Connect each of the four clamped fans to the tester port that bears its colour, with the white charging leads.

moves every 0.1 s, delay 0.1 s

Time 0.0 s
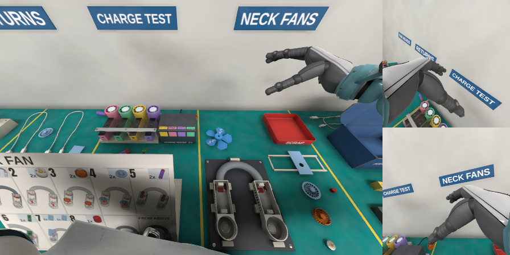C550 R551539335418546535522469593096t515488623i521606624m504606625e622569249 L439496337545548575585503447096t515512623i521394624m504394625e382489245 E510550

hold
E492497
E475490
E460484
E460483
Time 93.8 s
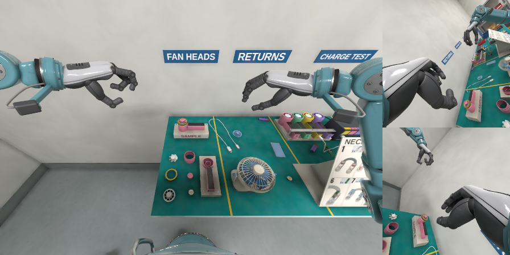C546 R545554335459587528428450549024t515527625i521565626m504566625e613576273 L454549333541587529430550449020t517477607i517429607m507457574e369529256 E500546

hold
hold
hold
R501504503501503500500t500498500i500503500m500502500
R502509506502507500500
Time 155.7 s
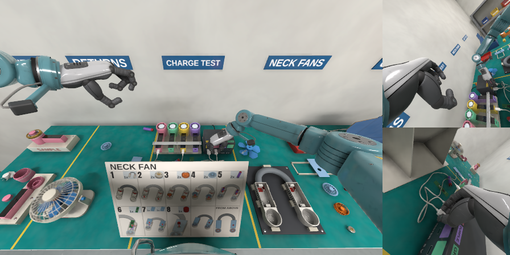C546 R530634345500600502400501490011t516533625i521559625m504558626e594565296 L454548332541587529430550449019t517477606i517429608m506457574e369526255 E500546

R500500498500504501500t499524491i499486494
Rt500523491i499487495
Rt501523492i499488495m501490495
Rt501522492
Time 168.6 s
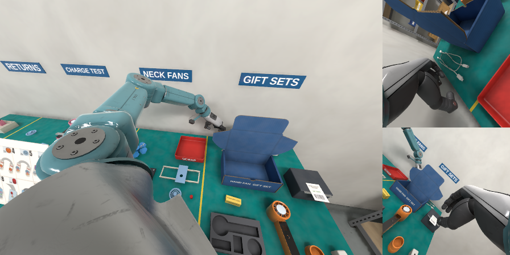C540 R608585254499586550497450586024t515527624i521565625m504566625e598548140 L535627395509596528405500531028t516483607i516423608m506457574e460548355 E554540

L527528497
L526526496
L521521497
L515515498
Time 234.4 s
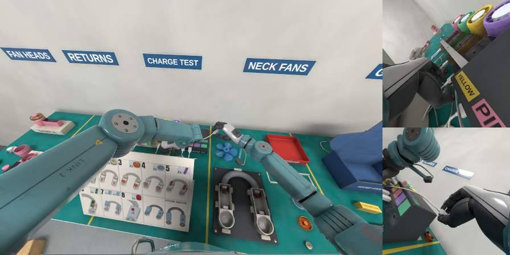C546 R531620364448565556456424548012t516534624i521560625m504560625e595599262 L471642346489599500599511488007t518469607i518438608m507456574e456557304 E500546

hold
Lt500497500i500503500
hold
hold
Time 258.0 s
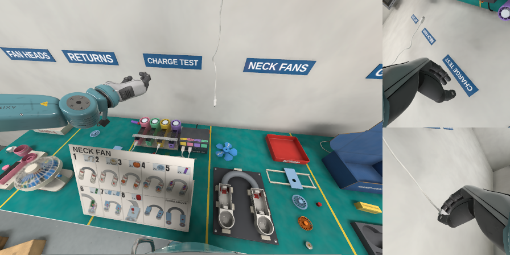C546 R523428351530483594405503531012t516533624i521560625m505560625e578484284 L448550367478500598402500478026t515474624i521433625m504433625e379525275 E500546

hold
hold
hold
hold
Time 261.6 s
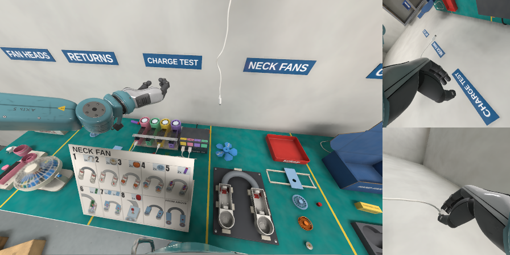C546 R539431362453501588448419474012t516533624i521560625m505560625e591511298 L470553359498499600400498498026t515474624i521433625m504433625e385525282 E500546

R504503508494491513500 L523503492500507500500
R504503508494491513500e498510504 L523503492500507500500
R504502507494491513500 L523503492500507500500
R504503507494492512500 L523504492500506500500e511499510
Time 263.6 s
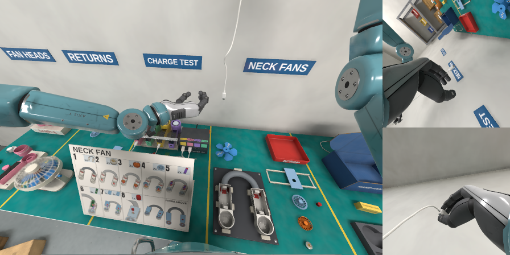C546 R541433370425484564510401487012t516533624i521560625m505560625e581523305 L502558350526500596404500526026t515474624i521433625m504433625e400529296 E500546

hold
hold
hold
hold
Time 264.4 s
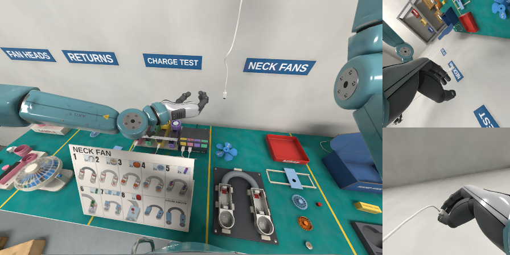C546 R540433370425484564510401487012t516533624i521560625m505560625e580523305 L502558350526500596404500526026t515474624i521433625m504433625e400529296 E500546

hold
hold
hold
hold
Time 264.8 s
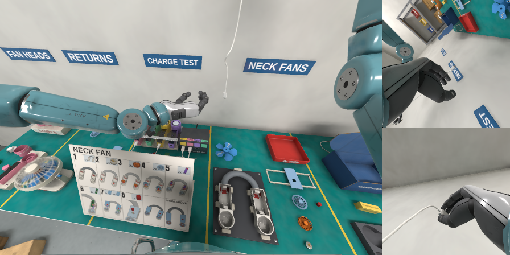C546 R540433370425484564510401487012t516533624i521560625m505560625e580523305 L502558350526500596404500526026t515474624i521433625m504433625e400529296 E500546

hold
hold
hold
hold
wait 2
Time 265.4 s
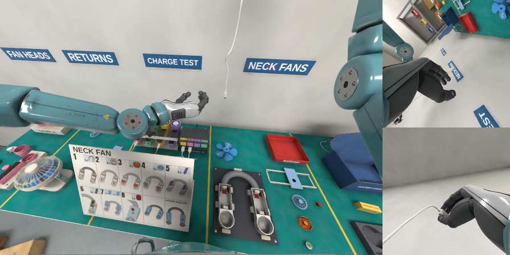C546 R540433370425484564510401487012t516533624i521560625m505560625e580523305 L502558350526500596404500526026t515474624i521433625m504433625e400529296 E500546

L509501500501502499500
L519503500502504497500
L528505500503506496500
L533506501504507495500
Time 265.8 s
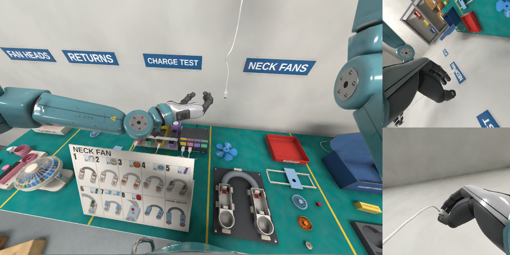C546 R540433370425484564510401487012t516533624i521560625m505560625e581523305 L509559350531496595405502531026t515474624i521433625m504433625e404534299 E500546

Rt502516495i500491497 L535506501505507495500e527522513
L535507501505506495500
L531506505504505496500
L525506509503504497500
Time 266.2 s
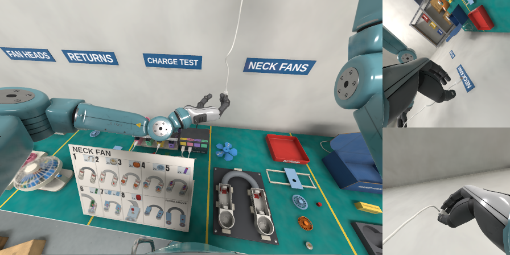C546 R540433370425484564510401487012t516533624i521560625m505560625e580523305 L524561351539487591409506540026t515474624i521433625m504433625e415544303 E500546

L517504513
L510503514
L507501513500501500500
L505499511
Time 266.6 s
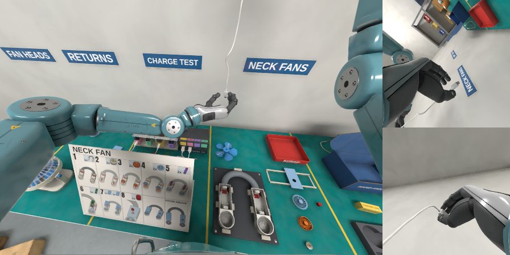C546 R540432370425484564510401487012t516533624i522560625m505560625e580523305 L529562356541485590410507542026t515474624i521433625m504433625e420548305 E500546

L503499507
hold
hold
hold
L502502502
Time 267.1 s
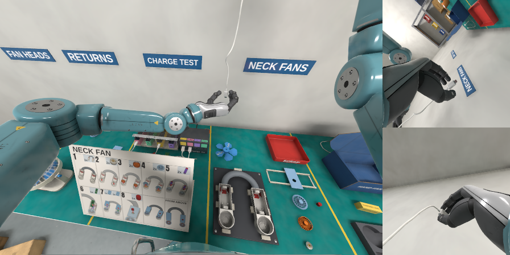C546 R540433370425484564510401487012t516533624i522560625m505560625e580523305 L530562358541485590410507542026t515474624i521433625m504433625e421548305 E500546

L504503504e505499501
hold
hold
hold
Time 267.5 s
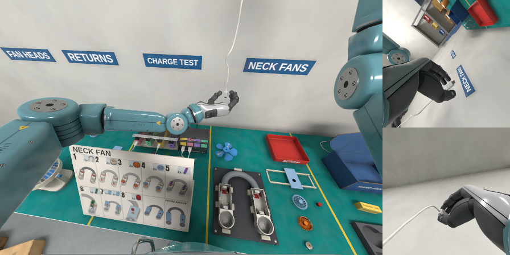C546 R540433370425484564510401487012t516533624i522560625m505560625e581523305 L531563359541485590410507542026t515474624i521433625m504433625e423548305 E500546

Lt500498500i500502500m500502500
Lt500496500i500504500m500504500
Lm500505500
Lt500496500i500504500m500505500
Lt500497500i500504500m500505500
Lt500497500i500504500m500505500
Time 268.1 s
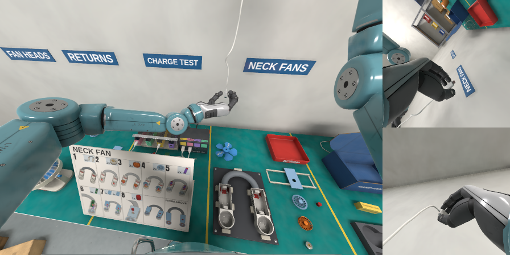C546 R540433370425484564510401487012t516533624i522560625m505560625e581523305 L531563359541485590410507542016t515469624i521438625m504439625e423548305 E500546

Lt500497500i500504500m500505500
Lt500497500i500504500m500505500
Lt500496500i500505500m500505500
Lt500501500i500503500m499500500
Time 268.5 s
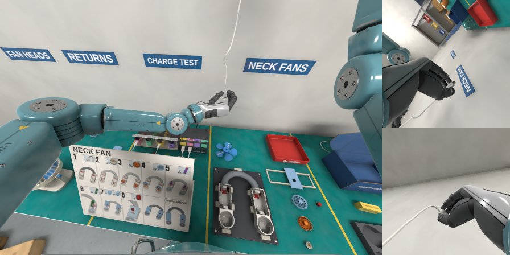C546 R540433370425484564510401487012t516533624i522560625m505560625e580523305 L531563359541485590410507542010t516467624i521441625m504443626e423548305 E500546

Lt500491497i500505498m500502498
Lt502481493i499510495m500505496
Lt503473489i499514493m501508495
Lt503475490
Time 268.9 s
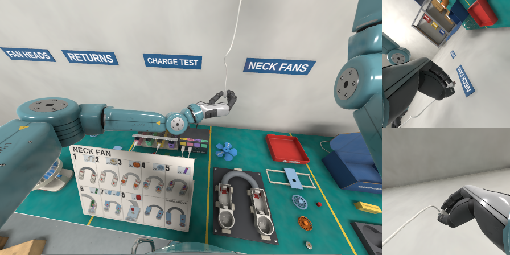C546 R540433370425484564510401487012t516533624i522560625m505560625e580523305 L531563359541485590410507542008t515466624i521443625m504444625e423548305 E500546

Li499515494m501508497
Lt502477491
hold
Lm500509496
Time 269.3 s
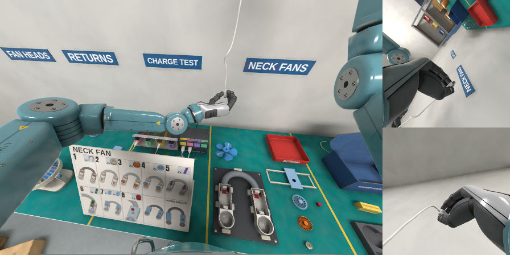C546 R540433370425484564510401487012t516533624i522560625m505560625e580523305 L531563359541485590410507542007t516465624i519443625m505444625e423548305 E500546

R500501500
R502508500499500497500
R504518502498501494500
R506531503496502490500
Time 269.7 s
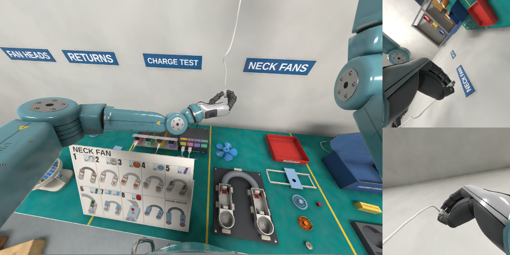C546 R541435370425487564507401488012t516533624i522560625m505560625e583525305 L531563359541485590410507542007t516465624i519443625m504444625e423548305 E500546

R508540504495502486500
R509547505495502484500e527516491
R509550505494503483500
R509551505494503483500 L499498501497498500500
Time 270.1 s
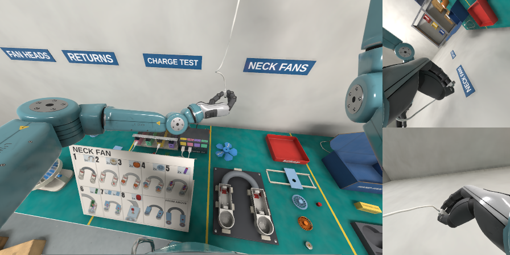C546 R544453373426506567487401494012t516533624i522560625m505560625e594533302 L531563359541485590410507542007t516465624i519443625m504444625e423549305 E500546

R509550505494503483500 L498497501495495501500
R509551505493503483500 L496496501492492503500
R510551505492503484500 L494495501489490504500
R511550504492503484500 L493493502487489504500
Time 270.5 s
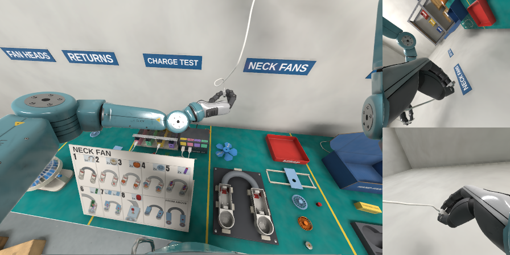C546 R548476375434530569463407505012t516533624i522560625m505560625e602539297 L529562360534495594406508534007t516465624i519443625m504444625e424540306 E500546

R511550504492504484500e519505487 L493494503486488504500
R510550504491504484500 L493494503485487504500
R511551504491504485500 L493494503485487504500
R510551504491504485500 L493494503485487504500
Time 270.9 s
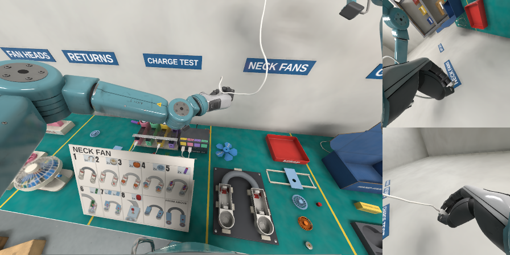C546 R553498377448552568443420518012t516533624i522560625m505560625e609542292 L526560361516516597402508515007t516465624i519443625m504444625e428525306 E500546

R509551504491504484500 L493495503486487503500
R508551502491503484500 L493495502486486502500e516469493
R506551500491502484500 L492496502486485501500e516471492
R505552499491502485500 L492496502487485500500
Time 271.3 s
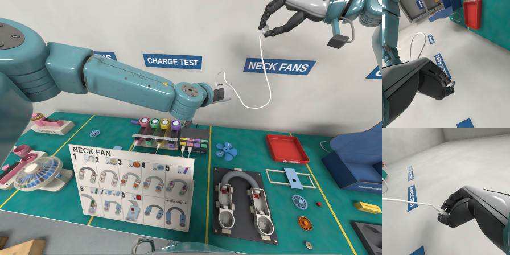C546 R558524378468572561426440532012t516533624i522560625m505560625e612545288 L521558362494538592400505492007t516465624i519443625m504444625e434512303 E500546

R503552497491502485500 L492496502487485499500
R501549494492501485500 L492496502487485499500
R499544492493499486500i499492497m499493496e505503494 L492497500488485498500
R498538489493498488500 L492498500489484497500
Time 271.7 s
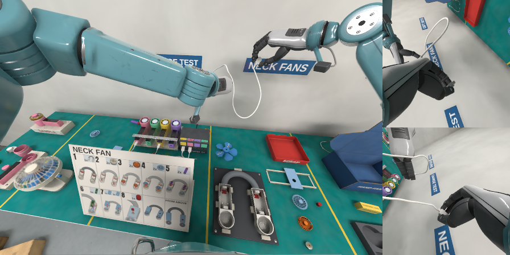C546 R560546375485584553416461538012t516533624i521560625m504560625e615547286 L517557362476554581405503469007t516465624i519443625m504444625e439506301 E500546

R496532488493498490500 L492498500490484497500
R495528487494498492500 L491498500490484497500t501477491i501515494
R495523487495497493500t500516495i500491497m501495498 L491498500490484496500
R495520487496497493500 L491499500491484496500
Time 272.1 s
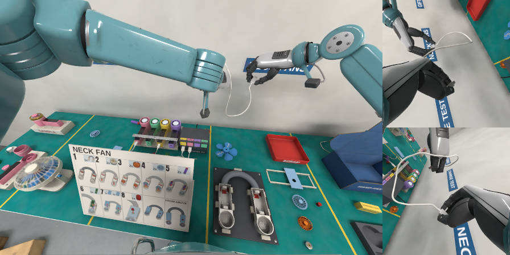C546 R558557370494589546411474538012t517533624i521561625m503559624e616549284 L513557362463565566413502450007t515465624i521443625m504444625e443504300 E500546

R495518488496497494500 L491499501491484496500t503475490i499516493m500509496
R495518488495497494500 L491499501491483496500e509498498
R495517488496497494500 L491500500492483496500
R496515489497497495500 L491500500493483495500
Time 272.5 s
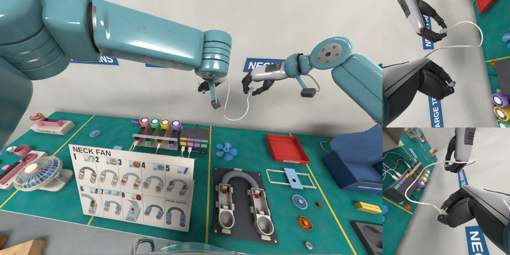C546 R557565365501592540408485536012t516533624i521561625m504560625e616550284 L509557361454575547428499430007t515465624i523444625m504443625e446504300 E500546

R496513490497497496500 L491500500494484495500
R498508494 L494500500496490497500
hold
hold
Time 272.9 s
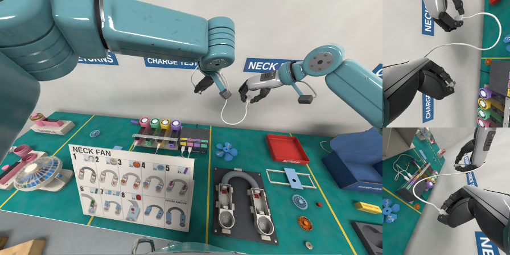C546 R556570361504593538406491533012t516533624i521561625m504560625e616550283 L506557360451581532442497419007t515465624i523444625m504443625e448505300 E500546

hold
hold
hold
L496501500498492498500
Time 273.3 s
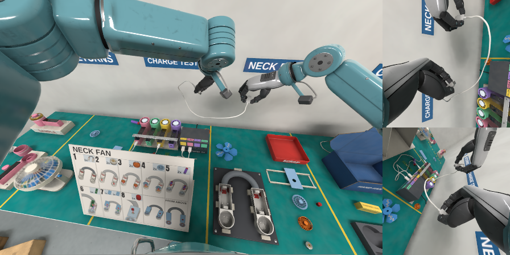C546 R556569361504593538406491533012t516533624i521561625m504560625e616550283 L506557360451581532442497419007t515465624i523444625m504443625e448505300 E500546

L492502499496485495500
L491503499495483494500e502511505
L491503499496482494500e501516507
L490503499497482494500e500514506
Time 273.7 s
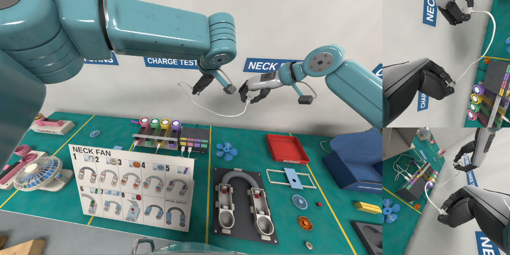C546 R556569361504593538406491533012t516533624i521561625m504560625e616550283 L503559359452586515462496407007t515465624i523444625m504443625e449509302 E500546

Rt499516494 L491503498498482494500e501510504
R500500500 L491503498498482494500e501504501
L491505498498482494500e502499499
L491504499499482494500
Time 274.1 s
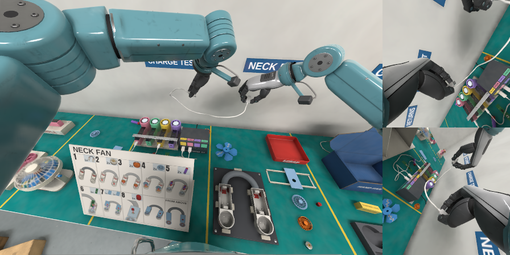C546 R556570361504593538406491533012t516534624i521561625m504560625e616550283 L499560358457590502484495401007t515465624i523444625m504443625e449511303 E500546

L491504498499482494500
L491504498499482494500
L491504498499482494500
L491505497499482494500
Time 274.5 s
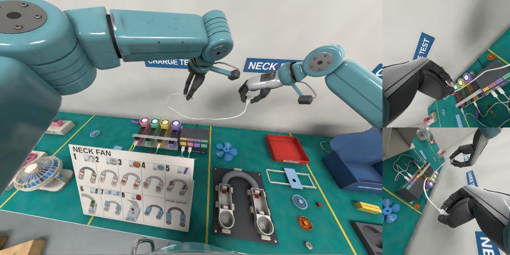C546 R556569361504593538406490533012t515534624i521561625m504560625e616550283 L496562357467594491511494401007t515465624i523444625m504443625e449513303 E500546

L491505497499482495500
L491505498500482495500
L492505498501482495500
L492505498501481495500e498501500
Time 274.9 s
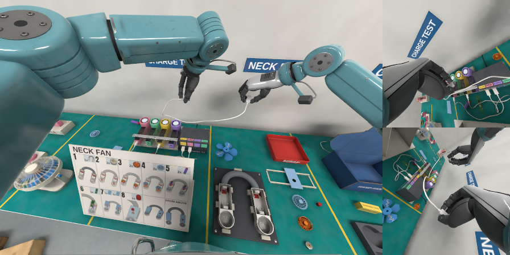C546 R556569361504593538406490533012t515534624i521561625m504560625e616550283 L492565355480596483539491408007t515465624i523444625m504443625e448515304 E500546

L492505497502481495500
L492505497502481496500
L493506497502482496500
L494507497503482496500
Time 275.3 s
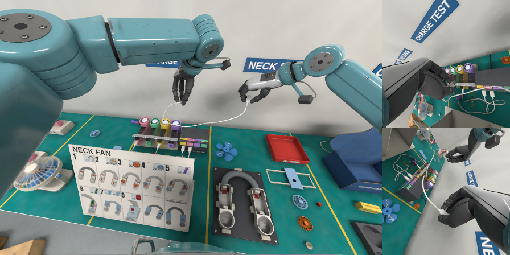C546 R556569361504593538406490533012t515534624i521561625m504560625e616550283 L489567354492598481562490422007t515465624i523444625m504443625e447516304 E500546

L494507497503482496500
L494506497503482497500
L494506497504481497500
L494506497504481497500
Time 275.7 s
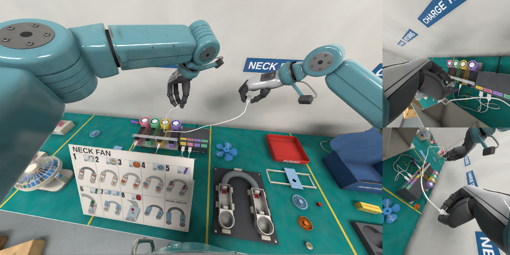C546 R556569361504593538406490533012t515534624i521561625m504560625e616550283 L488569353500599485578490439007t515465624i523444625m504443625e445518305 E500546

L494506497503482496500e497496499
L494506497503482496500e498493498
L494505497503482497500e498497499
L494507497503483497500e496503501
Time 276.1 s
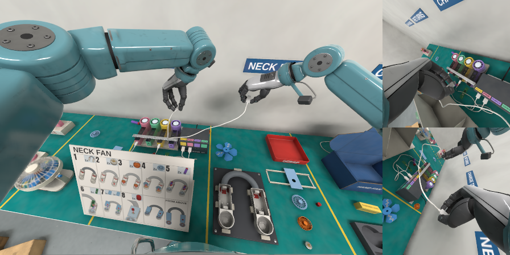C546 R556569361504593538406491533012t515534624i521561625m504560625e616550284 L485572352509599492592488462007t515465624i523444625m504443625e444517305 E500546

L495504498503485497500
L496505497502488498500
L498502499501492499500
hold
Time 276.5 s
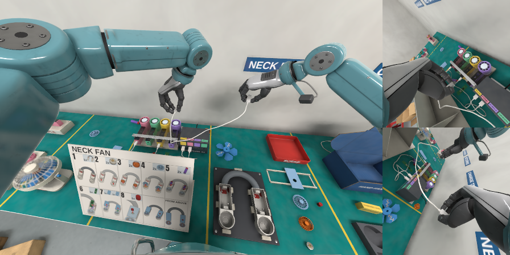C546 R556569361504593538406490533012t515534624i521561625m504560625e616550283 L484574351514599498597486481007t515465624i523444625m504443625e443518305 E500546

L500500500500499500500
hold
hold
R498507496500501502500e504500494
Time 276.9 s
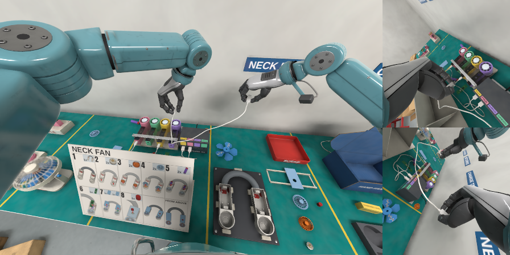C546 R556569361504593538406490533012t515534624i521561625m504560625e616550283 L484574351514599498597486482007t515465624i523444625m504443625e443518305 E500546

R496515491500502505500 L500502499
R494524486500503508500 L498509498
R492531482500504510500 L495518497501500502500
R491535481500504511500 L491528496501499504500
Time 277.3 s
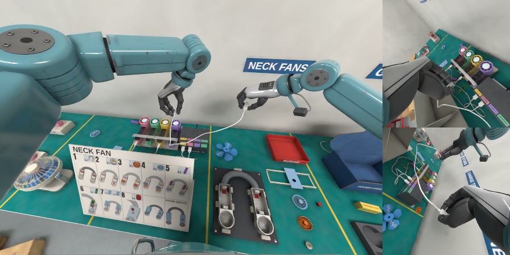C546 R553579356496593538409481537012t515534624i521561625m504560625e621555277 L482578350513599499598487482007t515465624i523444625m504443625e442520306 E500546

R490535480501504512500 L489538493501499505500
R490535481501504513500 L488545492501499505500
R489536484501504513500 L487549492502499505500
R488535490501505514500 L486550492502499506500e500523503
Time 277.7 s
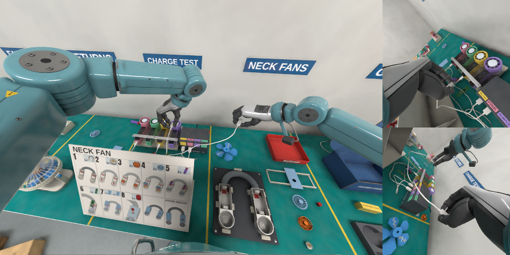C546 R547596348480589540418462543012t515534624i521561625m504560625e625561267 L476599347505600501599496484007t515465624i523444625m504443625e439529308 E500546

R486534497502505515500 L486550491501499506500e502523502
R485531504503505515500 L487549491501499506500e504526501
R486528511504505514500 L487548492501499506500e505528500
R486523515504505513500 L490544496501499505500e507527499
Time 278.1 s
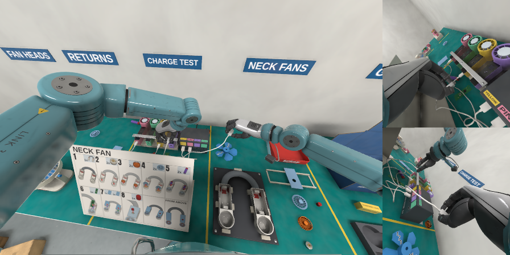C546 R541608350464582545431444546012t515534624i521561625m504560625e622571264 L470620343496600502599505485007t515465624i523444625m504443625e441540308 E500546

R486520518504505513500e481529504 L494540500e509526498
R487519520503505512500t501515495 L497533504501500501500
R488518520503505511500 L500527506
R488518519504504511500 L501521506e506523496
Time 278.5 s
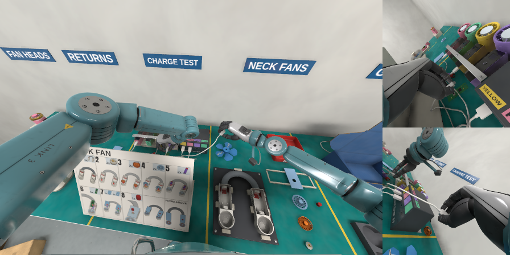C546 R535615358455574551444433548012t515534624i521561625m504560625e610587264 L469632345494600503599506485007t515465624i523444625m504443625e445550307 E500546

R489517518504504511500 L501516505
R491513514503504508500 L500510503
R494509509503503505500
R497505505 L500500500
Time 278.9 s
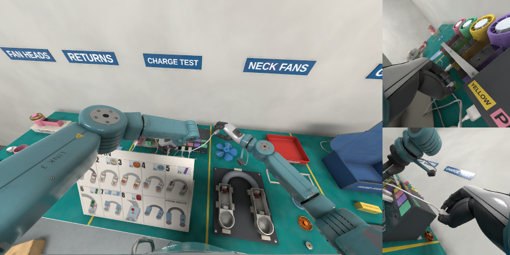C546 R531621364448564556456424547012t516534624i521561625m504560625e593601261 L470637346494600503599506485007t515465624i523444625m504443625e446555306 E500546

hold
R500499501500500500500
hold
hold
L501500504498499500500
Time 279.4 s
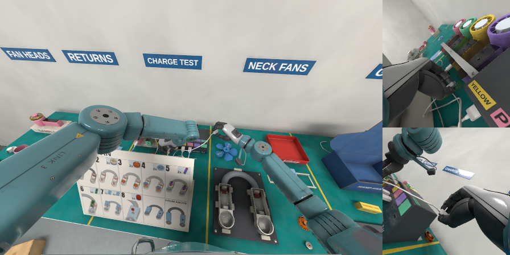C546 R531621364448564556456423547012t516534624i521561625m504560625e591602261 L470637346494600503599506485007t515465624i523444625m504443625e446555306 E500546

L503500507497497499500
L503500508e507509498
L502500507499499500500e504509497
hold
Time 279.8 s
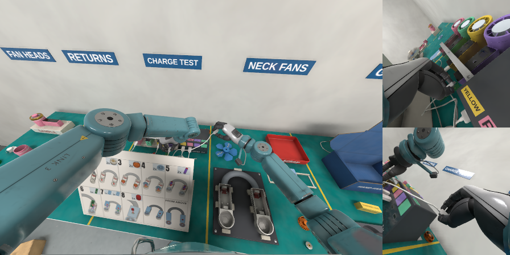C546 R531620364448564556456423547012t516534624i521561625m504560625e591602261 L471637349495600499599505488007t515465624i523444625m504443625e449558305 E500546

hold
hold
hold
L500499503500500499500
L500499505
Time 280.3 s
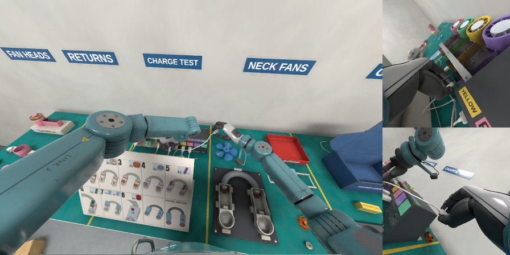C546 R531620364448564556456423547012t516534624i521561625m504560625e591602261 L471637350495600500599505488007t515465624i523444625m504443625e449558305 E500546

L500500506e502505498
L501500506e502508497
L501500506e503506497
L501500506e504504498
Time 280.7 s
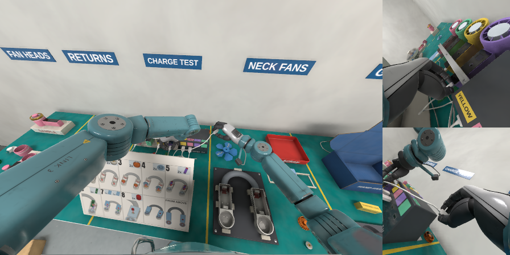C546 R531620364448564556456423547012t516534624i521561625m504560625e591602261 L471637352495600499599504488007t514465624i523444625m504443626e450560304 E500546

hold
hold
Lt506475490i497515494m501511495
L501499504
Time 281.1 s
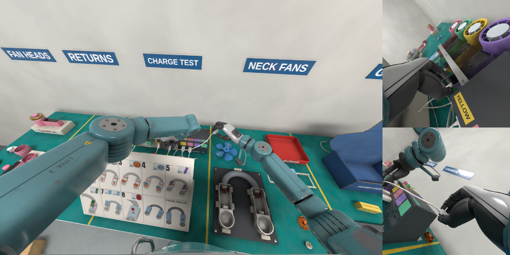C546 R531620364448564556456423547012t516534624i521561625m504560625e591602261 L471637352495600499599505488007t513465624i522444625m504443626e450561304 E500546

Lt507471487i497518492m501513494
L501500505501499500500t508462480i498524488m501516492
L501500506501498499500t509461478i498525486m501517491
L502500507501497499500t510460478i500526486e506505497
